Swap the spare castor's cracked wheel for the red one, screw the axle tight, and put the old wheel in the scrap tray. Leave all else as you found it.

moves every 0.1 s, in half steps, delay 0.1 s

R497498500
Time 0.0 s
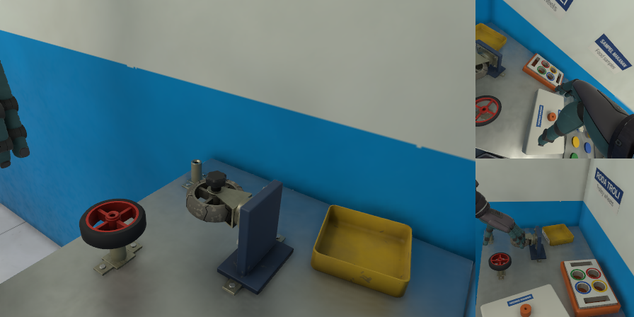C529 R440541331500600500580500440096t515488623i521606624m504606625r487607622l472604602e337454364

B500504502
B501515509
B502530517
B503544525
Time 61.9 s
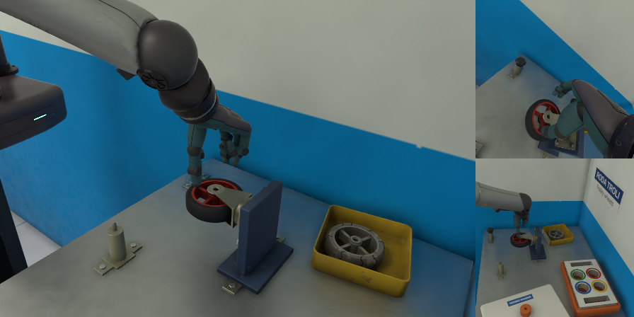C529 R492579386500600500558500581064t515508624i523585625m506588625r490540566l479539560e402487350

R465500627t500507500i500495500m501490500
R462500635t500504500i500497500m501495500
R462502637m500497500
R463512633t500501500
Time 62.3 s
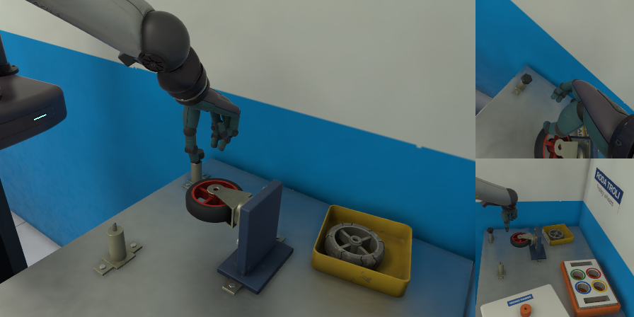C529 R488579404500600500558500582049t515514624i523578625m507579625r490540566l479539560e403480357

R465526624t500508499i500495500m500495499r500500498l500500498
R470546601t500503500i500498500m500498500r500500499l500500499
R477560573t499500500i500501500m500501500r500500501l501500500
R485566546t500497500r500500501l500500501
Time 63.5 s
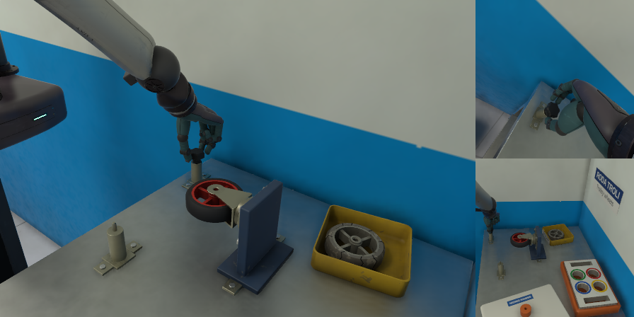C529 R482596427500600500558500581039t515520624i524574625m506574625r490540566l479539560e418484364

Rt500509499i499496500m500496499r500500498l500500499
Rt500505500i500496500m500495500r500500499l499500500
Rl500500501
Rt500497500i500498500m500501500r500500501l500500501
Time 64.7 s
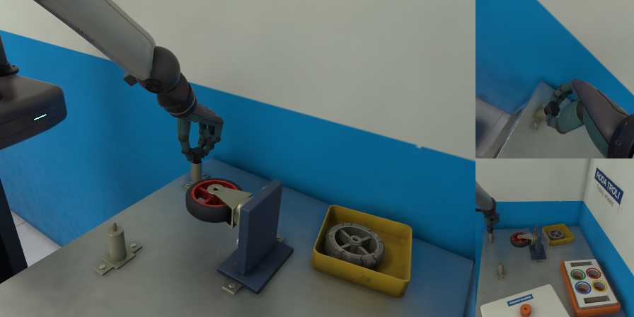C529 R482596427500600500558500582027t515527624i524568625m506569625r490540559l479539554e418484364

Rt501519495m499490497r500501497l500500498
Rt501520494l500501498
hold
R498498499
Rr499501499l500501499
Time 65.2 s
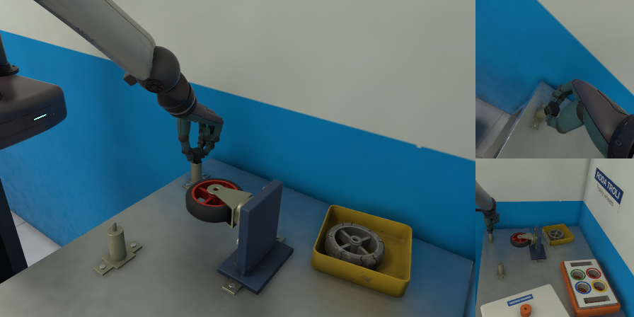C529 R482596427500600500558500582027t515527624i524568625m505569625r490541557l479540552e418484364

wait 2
R498480499500496500500r500502499l500501499
R498462499500490500500
R498440499500486500500
R497428498500482500500
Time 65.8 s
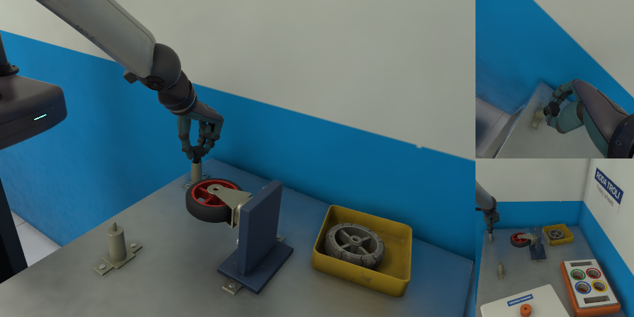C529 R482593427500600500556500583027t515527624i524568625m505569625r490543556l478542551e415482363

R498420496500480500500
R499420492500478500500
R504420472500472500500
R509422452500466500500
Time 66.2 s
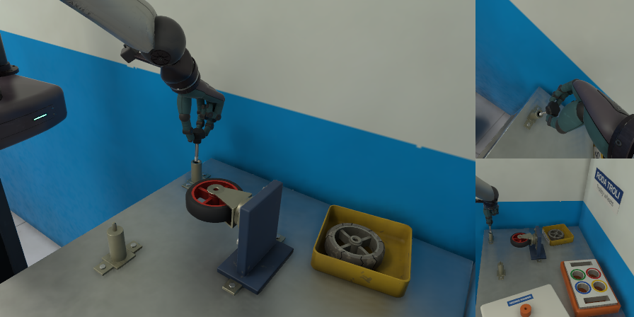C529 R482580426500600500544500590027t515527624i524568625m505569625r490543556l478542551e409480362

R517422425500460500500
R522426406500458500500
R526440391500454500500
R526458384500454500500
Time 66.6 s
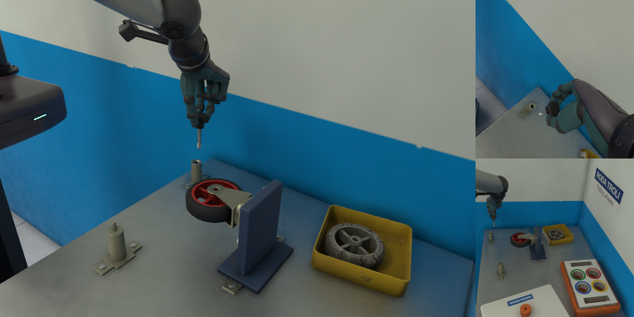C529 R486568413501600500523500597026t515527624i524568625m505569625r490543556l478542551e406484355

R530476376500454500500
R529490374500458500500
R529500378499462502500
R524504390499466502500
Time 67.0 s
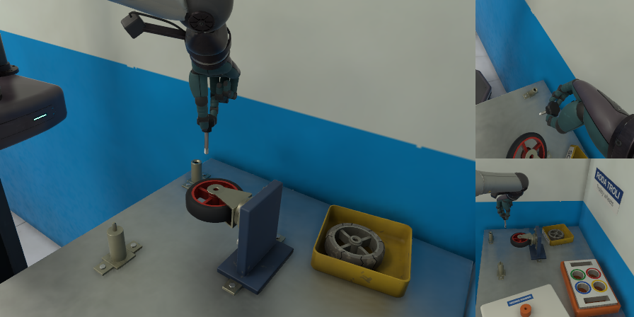C529 R490565396501600500502500600026t515527624i524568625m505569625r490543556l478542551e410493349

R520502409499472502500
R516502427499478502500
R511500450499484502500
R506500466
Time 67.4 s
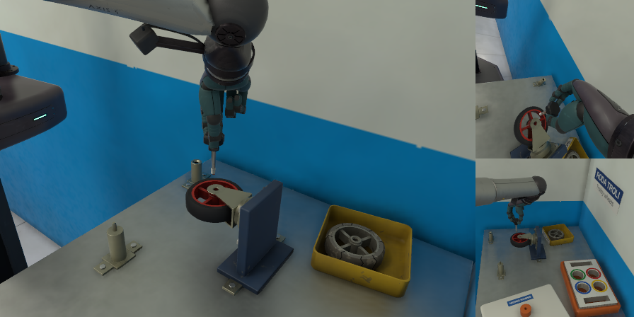C529 R494566381500600500487500599026t515527624i524568625m505569625r490543556l478542551e415499348

R502500481500494500500
hold
hold
hold
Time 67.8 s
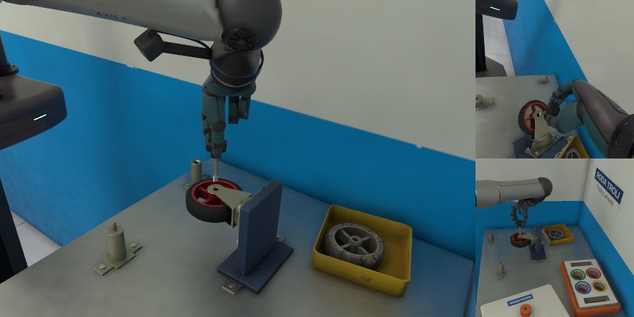C529 R494566378500600500484500599026t515527624i524568625m505569625r490543556l478542551e416500348

R499498502
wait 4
R497502500
R497506500
R497510500
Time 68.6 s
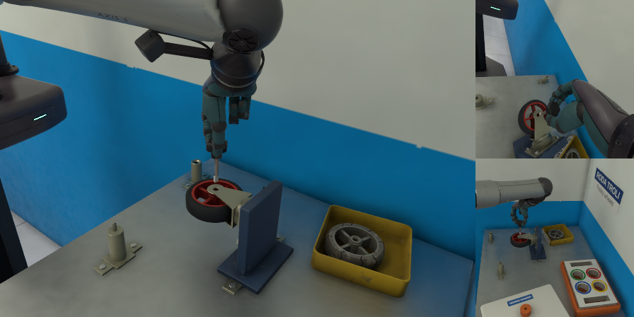C529 R494567378500600500484500599026t515527624i524568625m505569625r490543556l478542551e416500348

R497512500
R496512502i498490497m501490497
R496512502
R497512500
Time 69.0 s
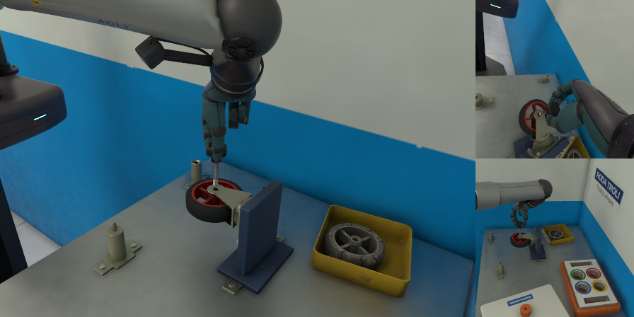C529 R494569378500600500484500599027t515527624i523568625m506569625r490543556l478542551e416501348

R497514500
R498514499
R497514500
R497514500
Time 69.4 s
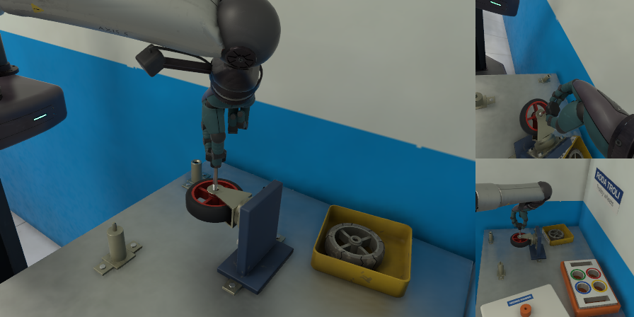C529 R494571378500600500484500599027t515527624i523568625m507569625r490543556l478542551e416502347

R497514500
R497514500
R497512500
R499512502
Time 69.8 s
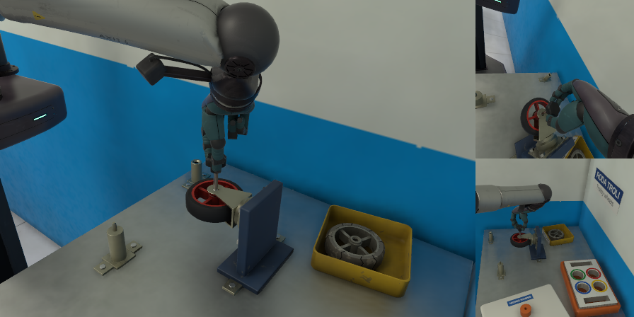C529 R494574378500600500484500599027t515527624i523568625m507569625r490543556l478542551e417503347

R499512502
R497514500
R497514500
R497514500
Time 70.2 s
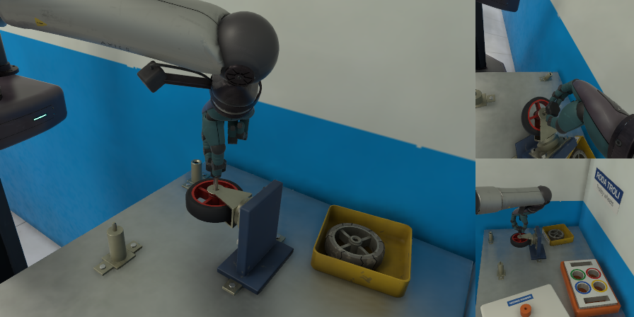C529 R494576378500600500484500599027t515527624i523568625m507569625r490543556l478542551e417504347

R497514500
R497514500
R497514500
R497514500
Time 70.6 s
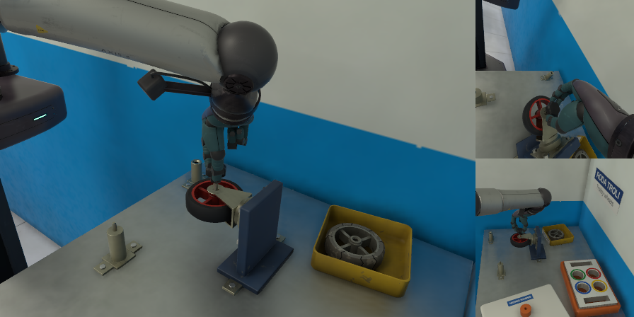C529 R494578378500600500484500599027t515527624i523568625m506569625r490543556l478542551e417505346

R499514502
R499514502
R499512502
Rt503521494i499491498
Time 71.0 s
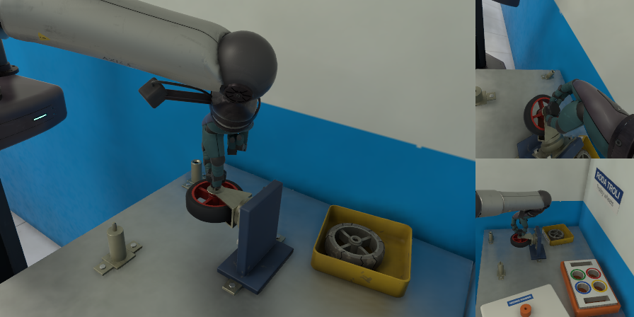C529 R494580378500600500484500599027t515526624i523567624m507568625r490543556l478542551e418506346

R497498500
hold
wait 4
R498500503498514499500
R499500502498528499500t504533487i498487496m499486495l500500501
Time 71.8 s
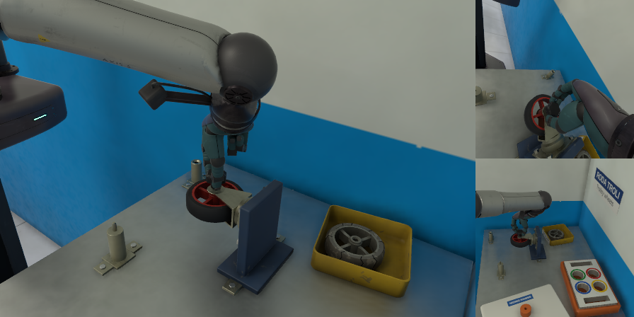C529 R494580378500600500485500599027t515526624i524567625m507568625r490543556l478542551e417506346

R499498502500544500500t506541481i498482494m499482492
R499500502500556500500t506542480
R499498502500576500500t506543479i497480493m499480491
R498498503500594500500
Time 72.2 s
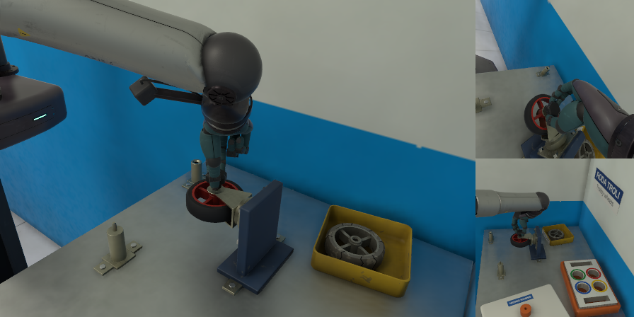C529 R494580378500600500513500599025t516527624i524566625m506568624r490543556l478542551e411501344

R498498503500592500500t505542480m499480492l500500499
R499498502501580498500t503532488i498485496m500485495
R499496502498552499500t501511497i500495499m500495498l501500500
R499496504t500499500i501501500m500501500l500500501
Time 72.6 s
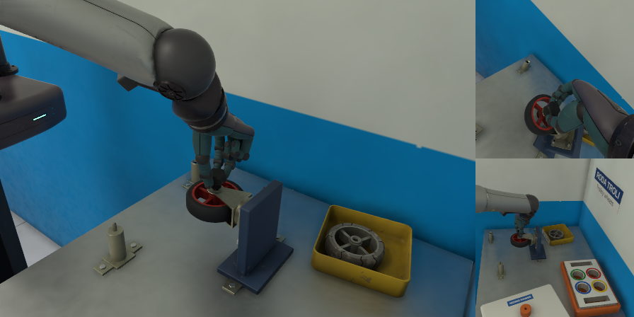C529 R494580378500600500552500586026t516527624i523567625m506568625r490543556l478542551e402492346

R490496513t500497500i500503500m500503500
R480496523t501496500i500505500m500505500
R461496528t501495499i500506500m501506500r500498503l501498503
R450498525i500503500m501503500r500499503l501499502
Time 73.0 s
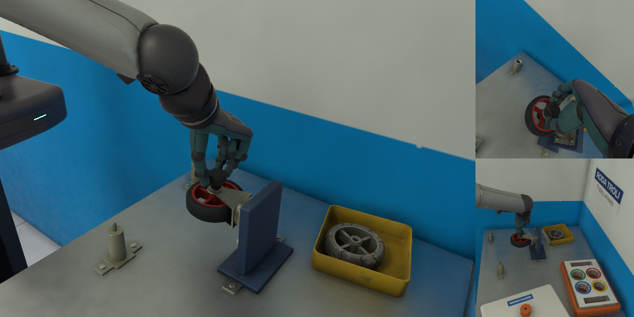C529 R493580380500600499558501581034t515522624i524570625m506572625r490543556l477542552e400489348

R458498495t500499500m501500500r500498507l501498505
R479500461r500500504l500500504
R522498436t499502501r500499503
R557500430r500500502l501500502
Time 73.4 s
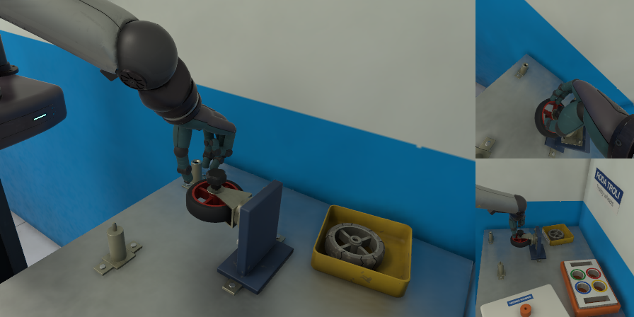C529 R488580378500600500558500582040t516520624i524572625m508577625r490541562l478540557e397488347

R584500446m498496500r500500502l501500502
R586502470m497488499r500500502
R560502511i497491500m498491499r500500502l500500501
R522500553i498494500m500498500l500499501
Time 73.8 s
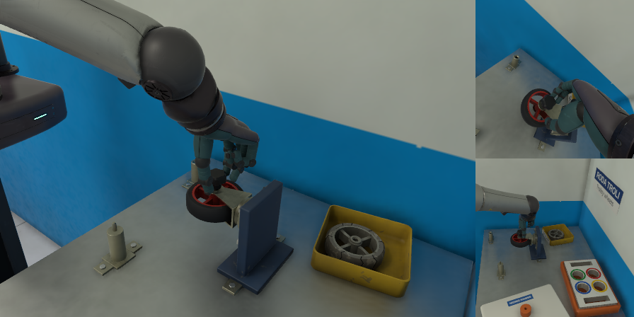C529 R501580372500600500558500581037t515521625i524573625m506572625r490541565l479540559e406494346

R474498576i500499500m500501500r500499501
R437498575
R414500550
R408500525t509505500i500501500
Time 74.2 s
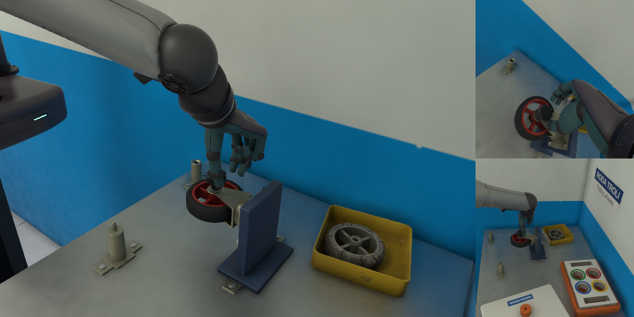C529 R495580382500600499558501581045t508512625i524572625m506573625r490540566l478539560e403489349

R435498485t510510499
R473500446t503503499
R522500426t500501500
R560500425t498499500
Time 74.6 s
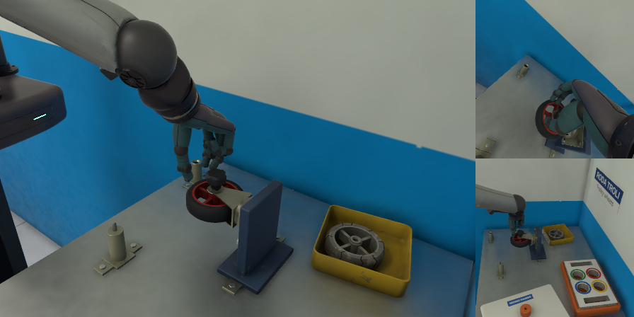C529 R488580378500600500558500582038t516522624i524573625m507576626r490540566l478539560e397488347

R584500446
R588502472m498488498
R559502512i498491499m499492498
R522500553i499494500m500498500
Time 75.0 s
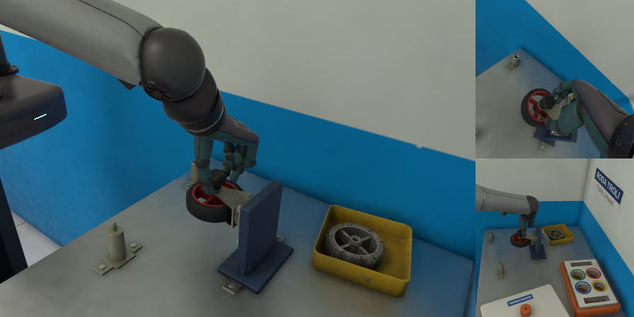C529 R500580372500600500558500581038t515521624i524575625m506573625r490540566l478539560e406494346

R474496576i500499500m500501500
R437496575e463464509
R415498551e442464500
R408500525t509505501
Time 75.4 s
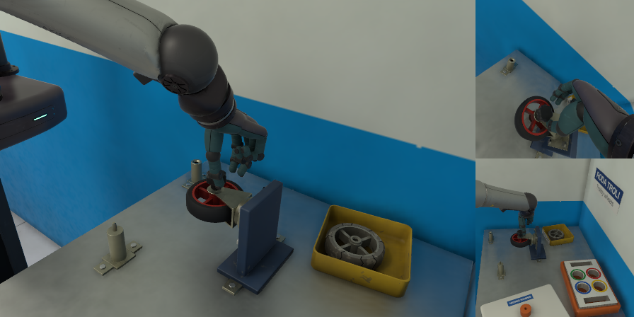C529 R497580381500600499558501581045t506513624i524573625m506573625r490540566l478539560e403489348

R435498485t509511500
R473500444t503504500
R522500426t500501500
R560500425t499499500
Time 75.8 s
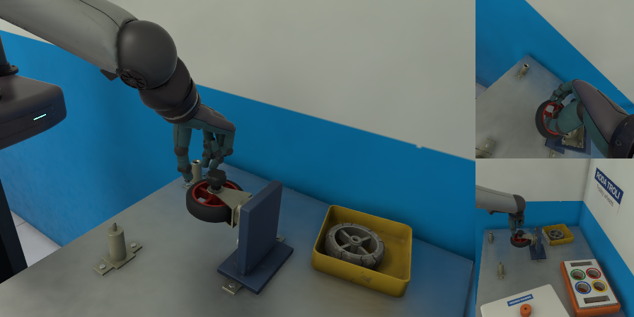C529 R488580379500600499558501581037t516522624i524573625m506573625r490540566l478539560e396489346

R584500446
R586504470m498488498
R559502512i497491499m499492499
R522500553m500499500
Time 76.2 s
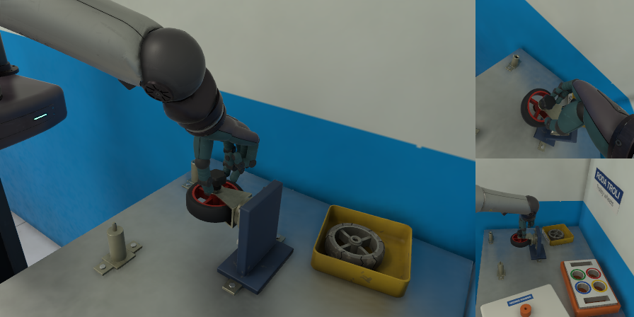C529 R499580372500600500558500581038t516521624i524575626m506573625r490540566l478539560e406495346

R474498576i500499500
R437498575
R414498550
R408500525
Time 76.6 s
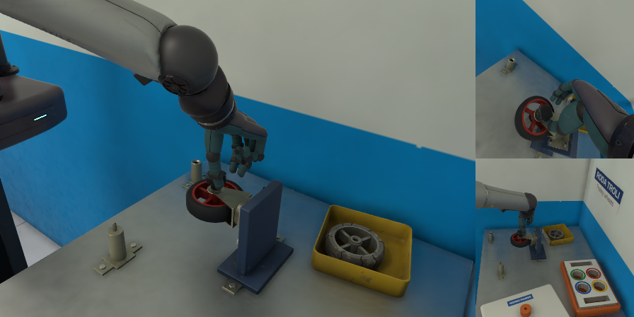C529 R497580381500600499558501581045t507513624i524573625m506572625r490540566l478539560e403489348

R435498485t508511500
R474500445t502504500
R522500426t500501500
R560500425t499499500
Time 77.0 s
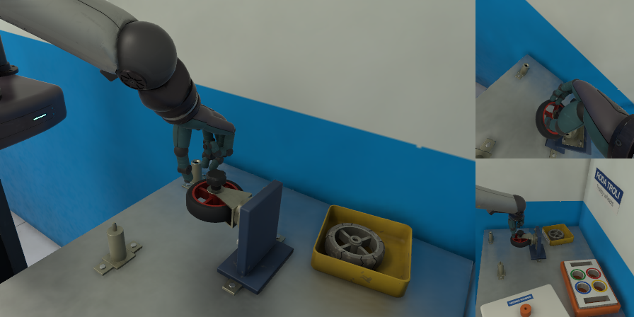C529 R488580378500600500558500582038t516522624i524573625m507576626r490540566l478539560e397489346

R584500446
R588502472m498488498
R560502511i497491499m499492499
R522500553m500498500
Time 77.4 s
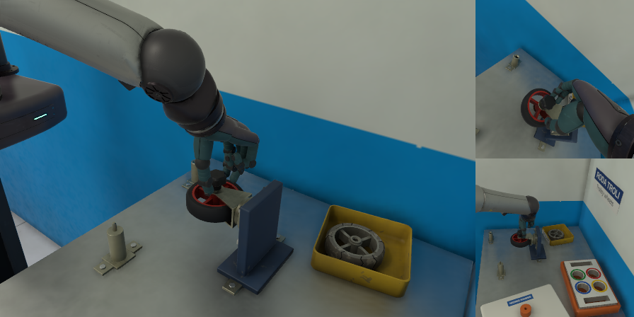C529 R501581372500600500558500581037t515521624i524573625m506572625r490540566l478539560e406495346

R474498576i500499500m500501500
R437498575
R414498550
R408500525t509505500
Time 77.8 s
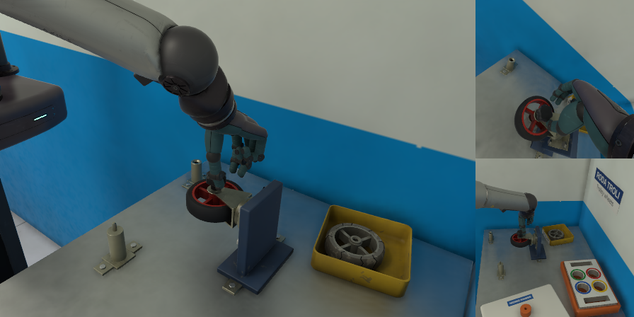C529 R495581382500600499558501581046t508512624i524572625m506573625r490540566l478539560e403489348

R435498485t509511500
R472500445t502504500
R522500426t500501500
R559500427t499499500
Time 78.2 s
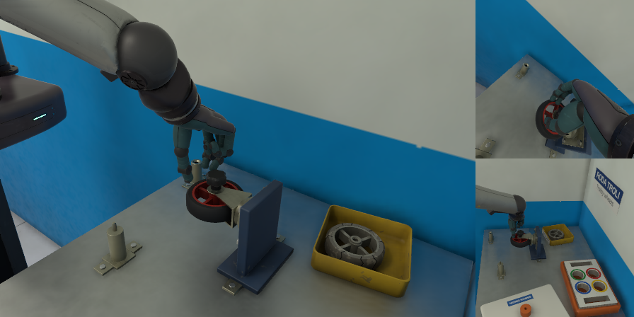C529 R487580379500600499558501581036t516522624i524572625m506573625r490540566l478539560e397489346

R584500446t499499500
R588502472m498488499
R560502511m499492499
R522500553i498494499m500498500
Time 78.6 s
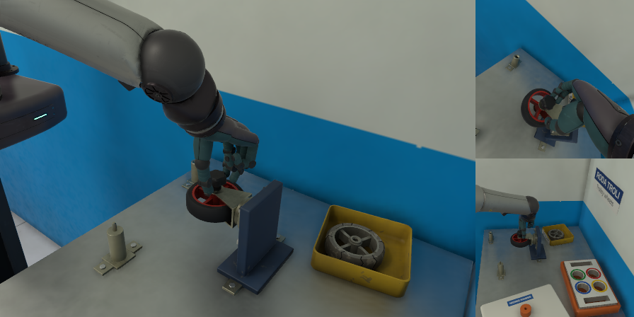C529 R499581372500600500558500581038t515521624i524575626m506573625r490540566l478539560e406495346

R474498576i499499500m500501500
R437498575
R418498548
R414498522t509505500
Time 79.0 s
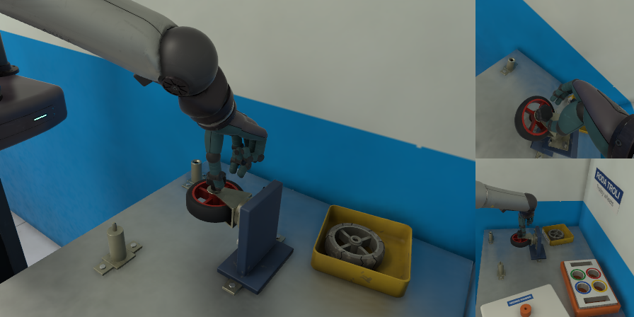C529 R497581381500600499558501581045t506513624i523572625m506573625r490540566l478539560e403489348

R453498492t509511500
R498500466t503504500
R528500464t500501500
R535500474
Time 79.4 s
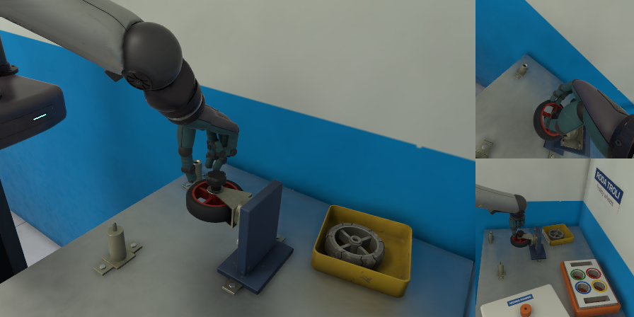C529 R490581381500600499558501581036t517522624i523572625m506573625r490540566l478539560e399489347

R525498487
Rt499499500
hold
R500500500
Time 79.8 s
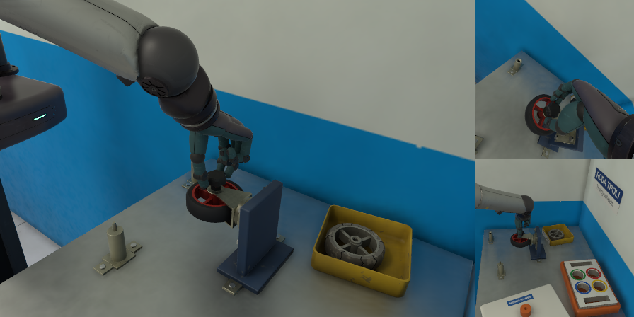C529 R494581378500600499558501581037t516521624i523572625m506573625r490540566l478539560e402490347

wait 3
R499498502
R498498503
R490498513
R478498521
R461498528e473486499
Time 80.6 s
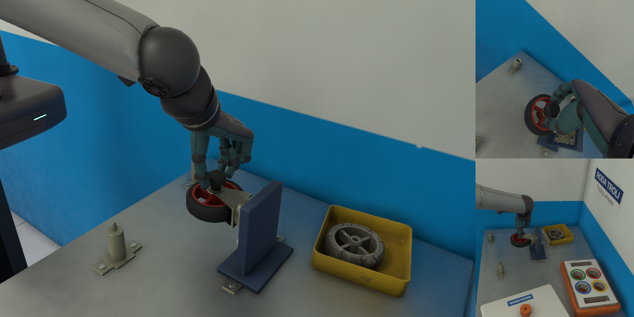C529 R494581379500600499558501581037t515521624i523572625m506573625r490540566l478539560e401490347

R450498525
R458498495
R479500461
R520500437
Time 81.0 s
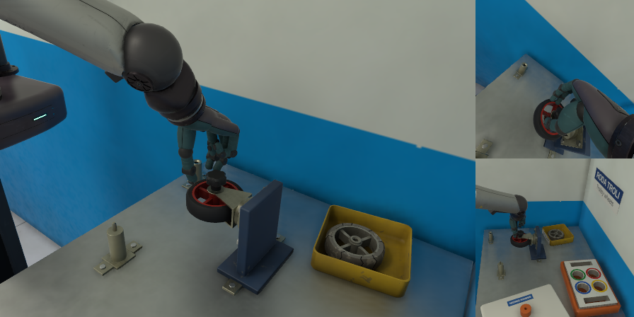C529 R488581381500600499558501581037t515521624i523572625m506573625r490540566l478539560e396488346

R558500431
R584500446
R588502472i500499500m497487498
R560502511i498491499m499491498
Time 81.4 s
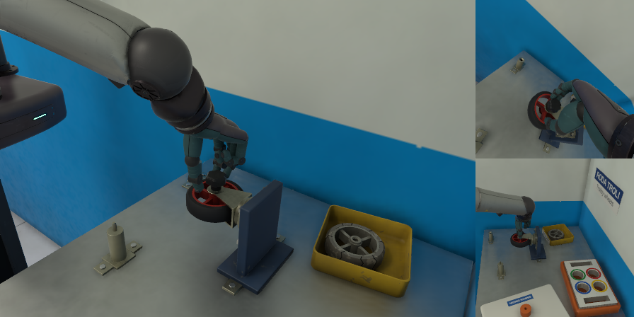C529 R496580373500600500557500582042t515521624i525581626m506575626r490540566l478539560e404494345

R522498553i499494499m500498500
R474498576i500499500m500501500
R437498575
R414500550m500502500
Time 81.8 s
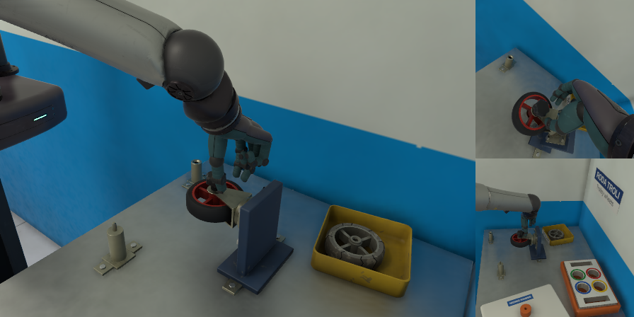C529 R500581379500600499558501581039t511518624i523572625m506572625r490540566l478539560e405492348

R408500525t508505500
R435498485t509511500
R474500445t502504500
R522500426t500501500
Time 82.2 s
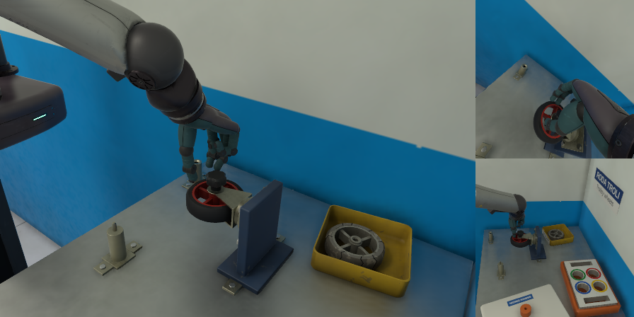C529 R487581381500600499558501581036t516522624i524572626m506573625r490540566l478539560e396488347

R559500427
R584500446t499499500m499496500
R588502472m498488499
R560502511m499491499
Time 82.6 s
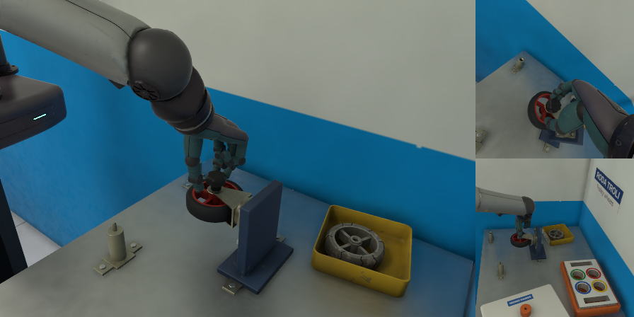C529 R498581373500600500558500582040t515521624i525577626m506574626r490540566l478539560e404494345

R522498553i499494499m500498499
R474498576i500499500m500501500
R437498575
R414498550i500501500
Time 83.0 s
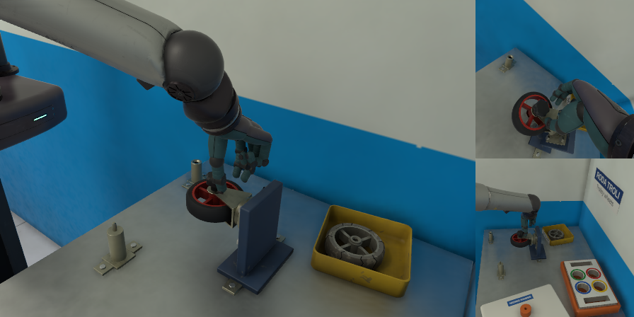C529 R498581380500600499558501581041t507516624i524572626m506572625r490540566l478539560e405492348

R408500525t509505500
R435498485t509511500
R474500445t502504500
R522500426t500501500
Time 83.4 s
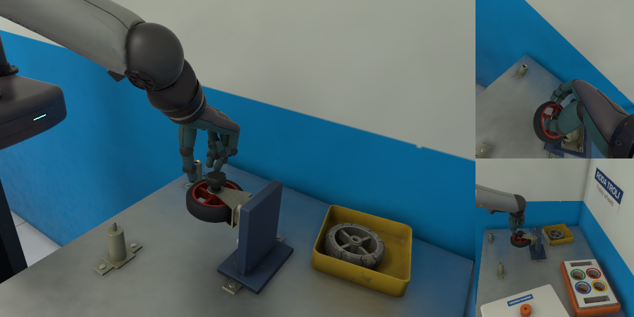C529 R487581381500600499558501581036t516522624i524573625m506573625r490540566l478539560e397488347

R559500427t499499500
R582500447
R579502473m498488498
R541502506i498491499m499492498
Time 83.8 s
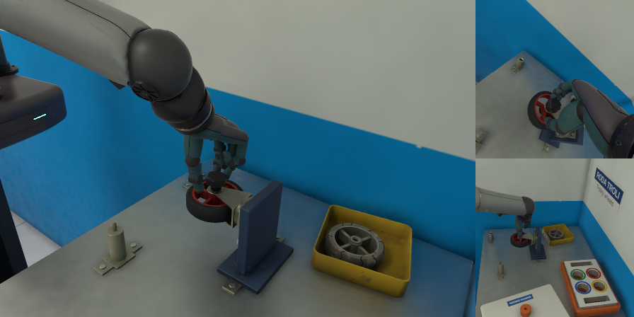C529 R496581373500600500558500582042t515521624i525581626m506575626r490540566l478539560e404494345

R497498536i499492499m500498499
R468498541i500498500m500501500
R462498529i500501500
R473500515
